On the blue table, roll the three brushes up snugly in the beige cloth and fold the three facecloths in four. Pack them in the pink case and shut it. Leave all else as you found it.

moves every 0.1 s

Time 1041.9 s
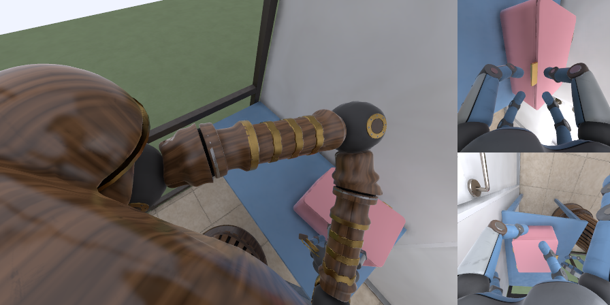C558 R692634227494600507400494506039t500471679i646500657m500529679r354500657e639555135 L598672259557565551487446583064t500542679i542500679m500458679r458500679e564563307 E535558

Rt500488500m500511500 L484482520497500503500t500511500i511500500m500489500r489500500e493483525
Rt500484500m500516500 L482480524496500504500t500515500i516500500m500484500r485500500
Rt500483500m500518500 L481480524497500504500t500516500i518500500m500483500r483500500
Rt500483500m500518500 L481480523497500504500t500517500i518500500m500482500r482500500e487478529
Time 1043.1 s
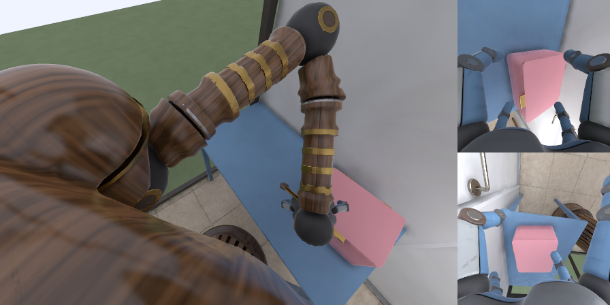C558 R692634227494600507400494506129t500426679i646500657m500574679r354500657e639555134 L578655292544581539496458591160t500590679i589500679m500410679r410500679e539536349 E535558

L484492530497500504500e465494533
L485491531497499504500e458502540
L485492531497499504500
L484492530497500504500e459493529
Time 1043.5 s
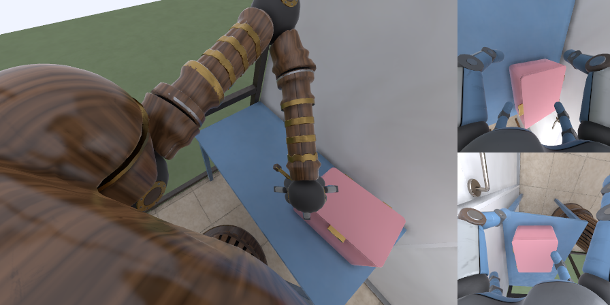C558 R692634227494600507400494506129t500426679i646500657m500574679r354500657e639555134 L572652306539585535498463593160t500590679i590500679m500410679r410500679e521532364 E535558

L485491529496500503500e453501531
L485491529496500503500e453499527
L484492530497500504500e457493520
L484495531497500504500e454503520
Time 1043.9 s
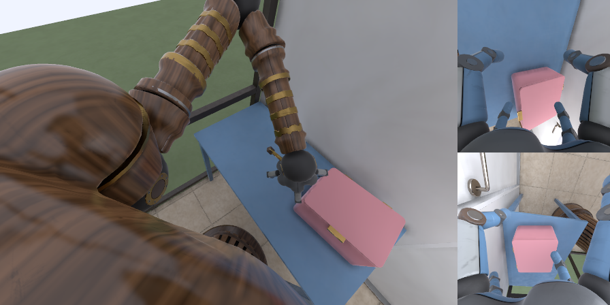C558 R692634227494600507400494506129t500426679i646500657m500574679r354500657e640555134 L566649317535589531500467594160t500590679i590500679m500410679r410500679e501529375 E535558

L485498530497500503500e454508520
L485498531497500503500
L484498531497499503500
L484498530497499503500e458507511
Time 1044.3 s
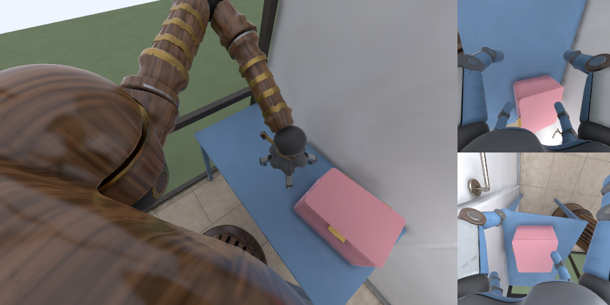C558 R692634227494600507400494506129t500426679i646500657m500574679r354500657e640555134 L559649332529592526502472596160t500590679i590500679m500410679r410500679e481528381 E535558

L484498530498500503500e458511511
L484499531498500503500
L485499531497500503500
L485498530497500503500e470498501
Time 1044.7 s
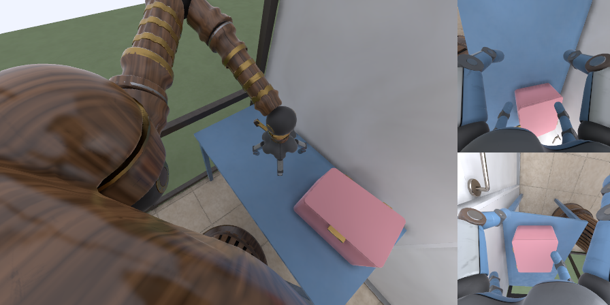C558 R693634227494600507400494506129t500426679i646500657m500574679r354500657e640555134 L553649346524594522503477597160t500590679i590500679m500410679r410500679e464527384 E535558

L485498531497500503500e467510503
L484498531497500503500e469511502
L485498529498499503500
L490499517499499502500
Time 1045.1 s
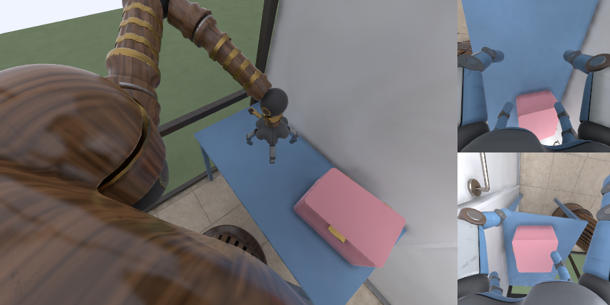C558 R693634226494600507400494506129t500426679i646500657m500574679r354500657e640555134 L547648359520596518504481598160t500590679i590500679m500410679r410500679e450528384 E535558

L496499505
hold
hold
hold
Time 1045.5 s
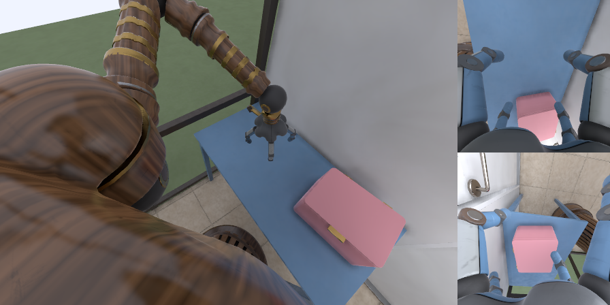C558 R693634226494600507400494506129t500426679i646500657m500574679r354500657e640555134 L546649361519597518504481598160t500590679i590500679m500410679r410500679e449528384 E535558

hold
R497497500
R497497500
R497497500
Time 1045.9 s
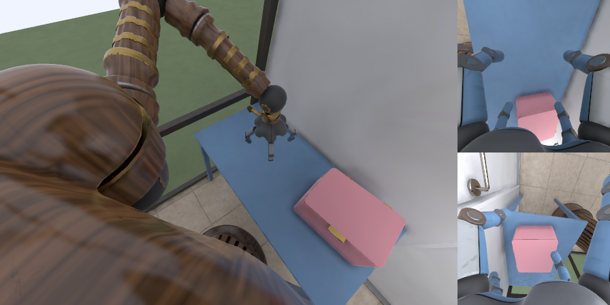C558 R692634227494600507400494506129t500426679i646500657m500574679r354500657e640555134 L546649361519597518504481598160t500590679i590500679m500410679r410500679e449528384 E535558

L499498499
hold
hold
hold
